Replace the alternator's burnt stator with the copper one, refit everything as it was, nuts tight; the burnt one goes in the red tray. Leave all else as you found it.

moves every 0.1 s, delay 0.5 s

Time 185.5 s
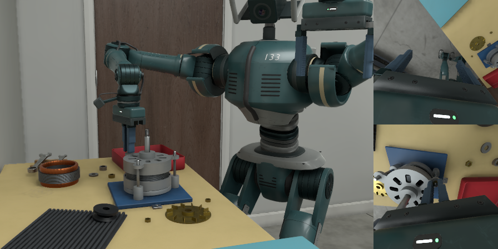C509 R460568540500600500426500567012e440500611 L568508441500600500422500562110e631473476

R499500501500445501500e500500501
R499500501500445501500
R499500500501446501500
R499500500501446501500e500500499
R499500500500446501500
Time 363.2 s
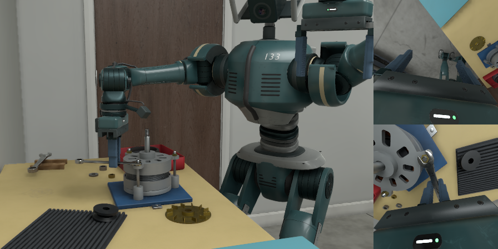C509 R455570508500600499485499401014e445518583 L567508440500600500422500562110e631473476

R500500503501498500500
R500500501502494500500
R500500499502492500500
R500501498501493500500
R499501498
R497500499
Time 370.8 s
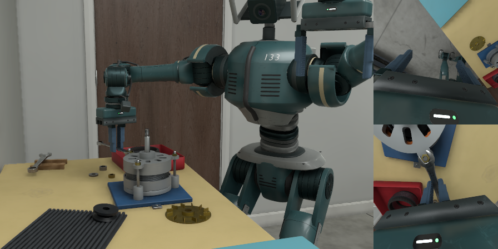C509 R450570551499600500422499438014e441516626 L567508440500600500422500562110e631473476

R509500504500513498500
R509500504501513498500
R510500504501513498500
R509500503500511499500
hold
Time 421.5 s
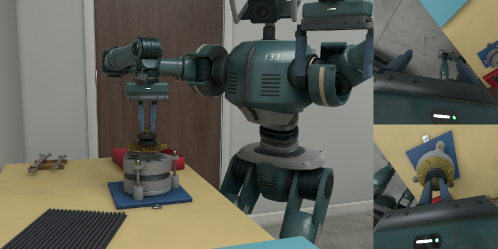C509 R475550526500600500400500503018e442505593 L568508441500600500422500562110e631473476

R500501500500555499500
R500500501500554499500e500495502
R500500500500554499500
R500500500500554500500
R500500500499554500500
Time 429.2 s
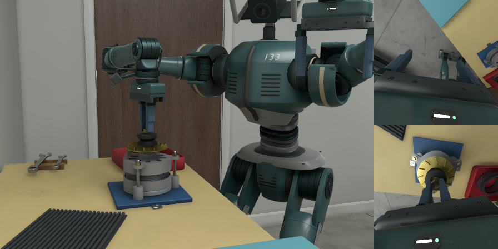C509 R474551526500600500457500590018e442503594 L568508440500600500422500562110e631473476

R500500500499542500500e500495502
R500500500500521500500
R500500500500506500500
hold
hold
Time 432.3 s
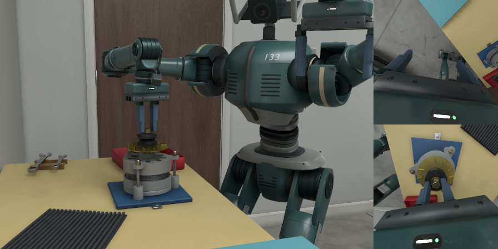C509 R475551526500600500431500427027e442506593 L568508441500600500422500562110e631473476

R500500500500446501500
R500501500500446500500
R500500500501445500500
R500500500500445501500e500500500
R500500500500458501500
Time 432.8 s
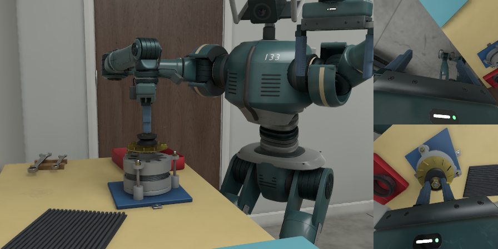C509 R475551526501600500525500403027e442507593 L568508441500600500422500562110e631473476

R500500500500479500500
R500500500
hold
hold
R500500500500501500473
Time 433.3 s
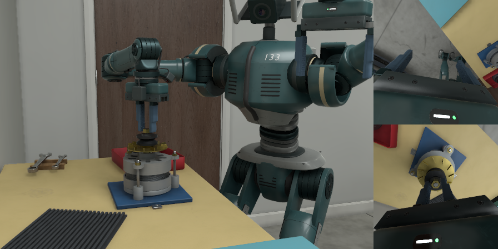C509 R475551526500600500595500467027e442508593 L568508441500600500422500562110e631473476

hold
hold
hold
hold
hold
R500500500500512500500
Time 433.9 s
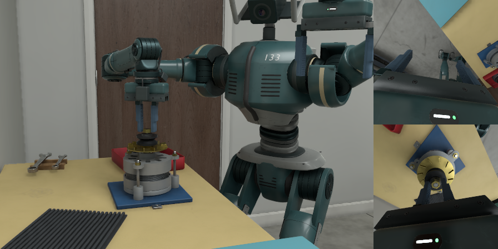C509 R475551526500600500597500477021e442509593 L568508441500600500422500562110e631473476

R500500500500533500500
R500500500500548500500
R500500500500554500500
R500500500500554499500e500495501
R500500500500555499500
R499500500500555500500
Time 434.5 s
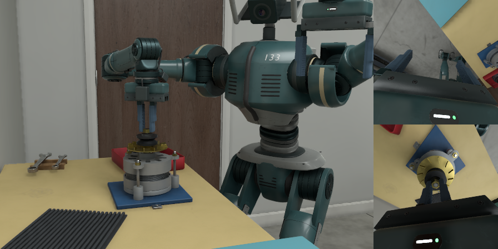C509 R475551526500600500590500456018e442509593 L568508441500600500422500562110e631473476

R499500500500554500500
R499500500499555500500
R499500500499554500500
R499500500499553499500e500496502
R500500500499554500500
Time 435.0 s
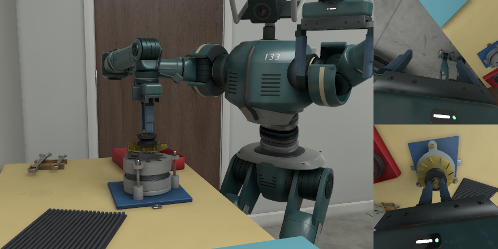C509 R475551526500600500522500402018e442507593 L568508441500600500422500562110e631473476

R500500500499555500500
R500500501500555500500
R500500501500554500500
R500500501499554500500e500496502
R500500501499555500500
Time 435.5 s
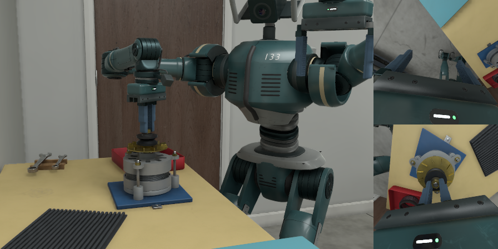C509 R475551526500600500429500429018e442506593 L568508441500600500422500562110e631473476

R500500501500554499500
R500500501500554499500
R500500501500554499500
R500500501500554499500e500495502
R500500500500555500500
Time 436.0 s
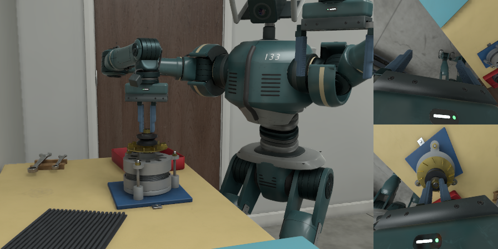C509 R474551526500600500403500522018e442504594 L568508440500600500422500562110e631473476

R500500500500555500500
R500500500499554499500
R500500500499554500500
R500500500499554500500e501494500
R500500500500543500500
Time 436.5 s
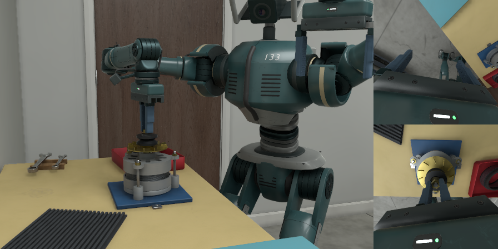C509 R474551526500600500467500594018e442503594 L568508440500600500422500562110e631473476

R500500500500521500500
hold
hold
R500500500500500500510
R500500500500500500509
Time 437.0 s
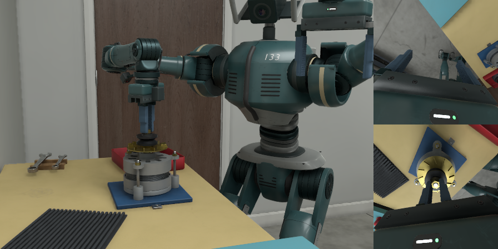C509 R474551526500600500560500580018e442501594 L568507441500600500422500562110e631473476

hold
hold
R500500500500496500500
R500500500500478500500
R500500500500459500500
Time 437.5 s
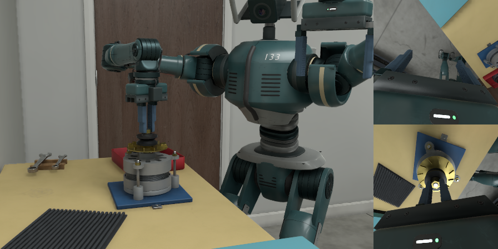C509 R474551526500600501569500573028e442501594 L568508441500600500422500562110e631473476

R500500500500449500500
R500500500500448500500
R500500500500447500500
R500500500500447501500e500501500
R500500500500447501500
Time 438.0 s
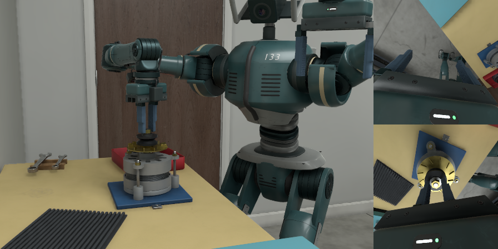C509 R474551526500600500551500586027e442502594 L568508441500600500422500562110e631473476

R500500500500447500500
R500500500500447500500
R500500500500447500500
R500500500500447500500e500500500
R500501500500447501500
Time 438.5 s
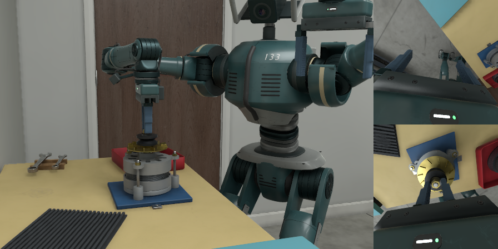C509 R474551526500600500457500590027e442503594 L568508441500600500422500562110e631473476

R500500500500448501500
R500500500500447500500
R500500500501447500500
R500500500500450501500
R500500500500469500500
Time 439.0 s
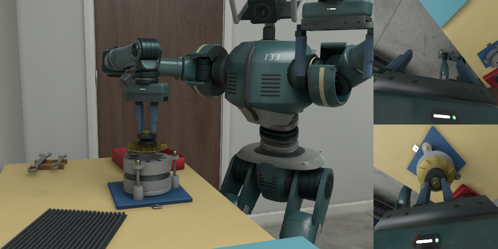C509 R474551526500600500401500515027e442505594 L568507441500600500422500562110e631473476

R500500500500489500500
hold
R500500500500500500500
hold
hold
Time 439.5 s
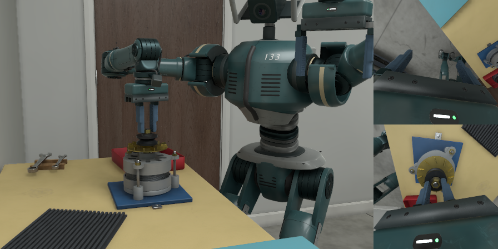C509 R475551526500600500429500430027e442507593 L568508441500600500422500562110e631473476

R500500500500500500473
hold
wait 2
R500500500500504500500
R500500500500523500500
R500500500500544500500e500495501
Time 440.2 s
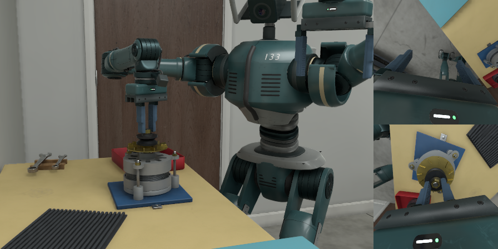C509 R474551526500600500432500427019e442507593 L568508441500600500422500562110e631473476

R500500500500555500500
R500500500500556500500
R500500500499556500500
R500500500499556500500
R500500500499556499500e501495500
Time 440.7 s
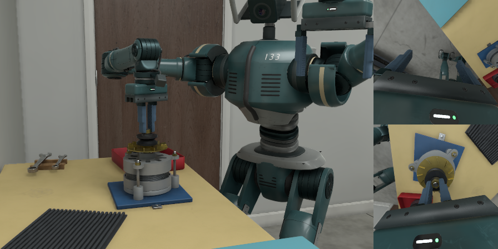C509 R474551526500600500412500453018e442506593 L568508441500600500422500562110e631473476

R500500500500556499500
R500500500500556499500
R499500500499557500500
R499500500499557500500
R499500500499553500500
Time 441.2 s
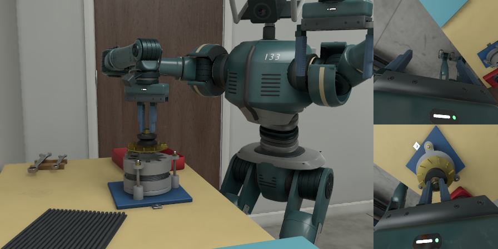C509 R475551526500600500415500553018e442504594 L568508441500600500422500562110e631473476

R499500500500533500500
R499500500500513500500
hold
hold
R500500500500502500512
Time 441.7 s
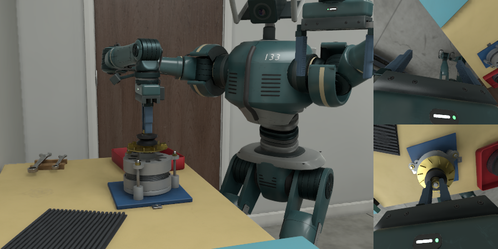C509 R475551526500600500492500600018e442503594 L568508441500600500422500562110e631473476

hold
hold
hold
R500498500
R500489501500501500500e500492503
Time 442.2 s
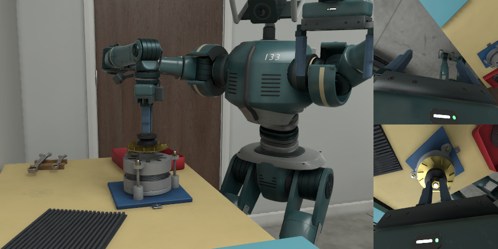C509 R475551526500600500510500600018e442503593 L568508441500600500422500562110e631473476

R498479502500504500500e501487503
R491476507500508500500
R482480514500512500500
R470493523500515499500
R462504529500516500500
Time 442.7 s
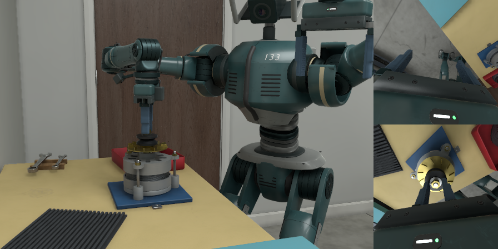C509 R474550526500600500512500599030e442502594 L568508441500600500422500562110e631473476

R458512532500515500500
R457513532500515500500
R457513533500515500500
R457512533500515500500
R457512533500515500500
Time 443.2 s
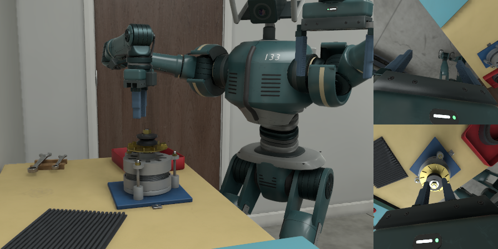C509 R465542534500600500531500595030e440500606 L568508440500600500422500562110e631473476

R457512532500515500500
R458513532500515501500
R458512532500515501500
R458512532501515500500
R457512532500515500500
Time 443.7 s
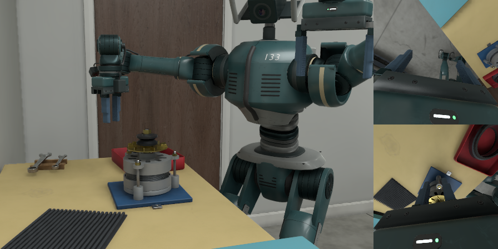C509 R442549552500600500557500582030e442506628 L568508441500600500422500562110e631473476

R457513532500515500500
R457512533500515500500e504500509
R457512532500515501500e503500505
R457512532500515501500e502500501
R457513533500515500500
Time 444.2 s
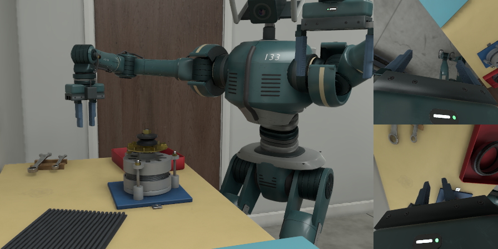C509 R419556569501600500577500563030e445509640 L568508441500600500422500562110e631473476

R457512532500515500500
R459512530501514501500
R462511528501514501500
R470509522500511501500
R479506515500507501500
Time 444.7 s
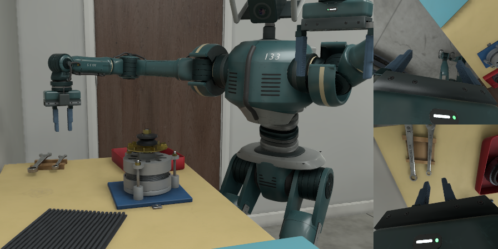C509 R395562587501600500592500539030e446510642 L568508440500600500422500562110e631473476

R489503507500504501500
hold
R500500500500500500500
R500500500
hold
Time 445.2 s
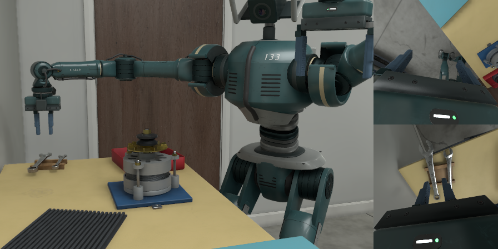C509 R376568602500600500599500516030e443511634 L567508441500600500422500562110e631473476

R500502499500500500505
R500511496
R500522493
R501534490500501500500
R501541489
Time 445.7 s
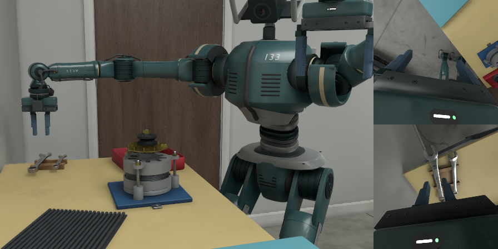C509 R374569603500600500599500514030e443511634 L568508441500600500422500562110e631473476

R500536491
R500527494
R500518497
R500514499
R500508500
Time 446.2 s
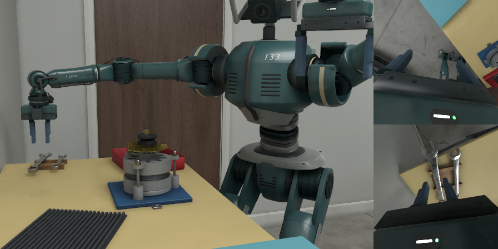C509 R375580600500600500599500513035e442515630 L568508441500600500422500562110e631473476

hold
hold
hold
R500500500500500500465
hold
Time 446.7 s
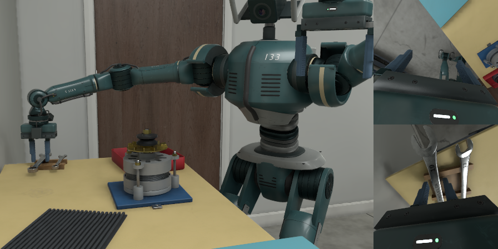C509 R375592598500600500599500513035e442519627 L568508441500600500422500562110e631473476

hold
hold
hold
hold
hold
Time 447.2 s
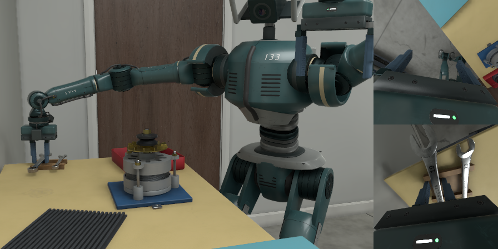C509 R375592598500600500599500513021e442519627 L568508441500600500422500562110e631473476

hold
R500489500
R501478499500498500500
R506474495500485500500
R513476489500470500500
R520480482500461500500e503489514
R525483477500457500500e503490512
R528484474500454500500
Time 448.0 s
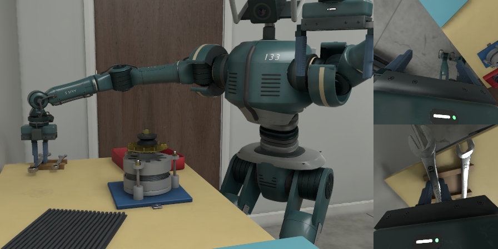C509 R375589598500600500599500513020e442518628 L567508441500600500422500562110e631473476

R528484475500454500500
R528484476500455500500
R528484475500455500500
R528484475500455500500
R528484474500455500500
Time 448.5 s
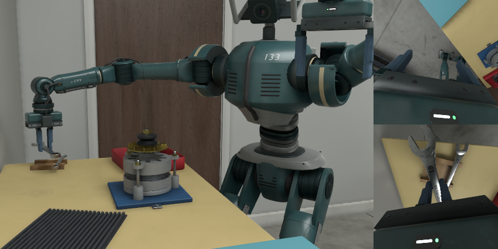C509 R384578589500600500572500570020e444513635 L568508441500600500422500562110e631473476

R528484474500454500500
R528484475500455500500
R528484475500455500500e498494491
R528484475500455500500e497492489
R528484475500454500500
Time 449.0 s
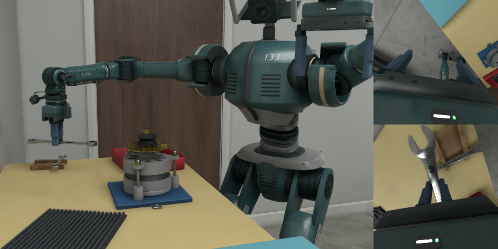C509 R399570576500600500495500600020e444511636 L568508441500600500422500562110e631473476

R529484475501454500500
R529484475500454500500
R528484475500455500500
R527484475500455500500
R527484475500455500500
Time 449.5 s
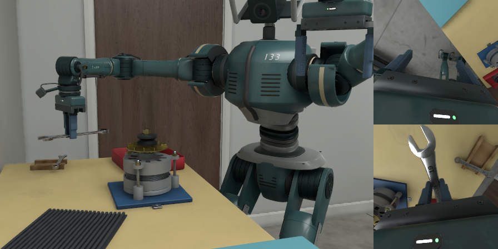C509 R414562562500600500422500562020e442509631 L568508441500600500422500562110e631473476

R528484474500454500500e498490478
R528484475500454500500
R528483475500455500500
R526485477500458500500
R520491482500464500500
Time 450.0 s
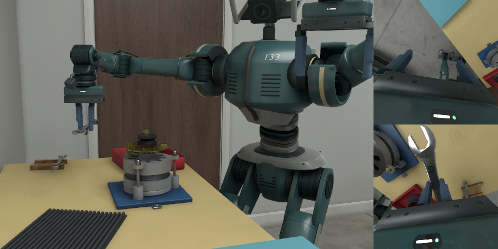C509 R429553548500600500402500481020e440507621 L568508441500600500422500562110e631473476

R513499488500472500500
R507509494500482500500
R503517498500491500500
R503517500500496500500
R503512500
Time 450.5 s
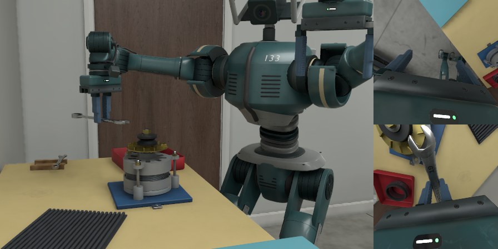C509 R445545535500600500452500412020e440503609 L568508440500600500422500562110e631473476

R502505500
R501501500
hold
hold
R501499500
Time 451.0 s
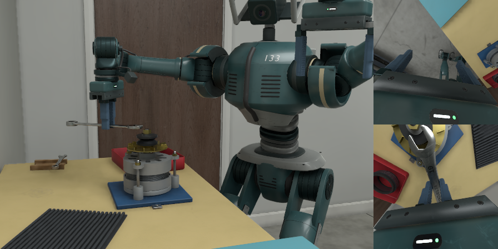C509 R447551533500600500469500405020e440506607 L567508441500600500422500562110e631474476

R503500500500501500500
R504500500
R504499500500501500500
R504499499
R505499498
R506499498
R505499499
